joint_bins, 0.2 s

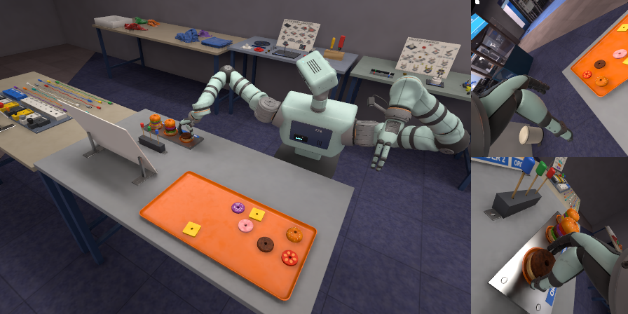R joints 97 136 -97 126 -147 101 -101, 303 -593 42, 0 -1 -100, -8 -100 1, 63, tips 12 1 104, 18 77 105, 3 77 105. L joints 123 83 -54 105 140 -128 98, 483 242 331, 0 0 -100, -100 0 0, 81, tips 13 10 103, 18 -89 104, 3 -90 105. Torso joints 137. Base. Camera 1229 124 782, -72 -33 -61, -45 89 4

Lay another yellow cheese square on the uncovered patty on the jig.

127 129 132 128 129 131 125 211 129 129 128 128 128 128 128 128 128 128 128 128 128 128 128 128 255 128 128 128 128 128 128 128 128 128 128 128 128 128
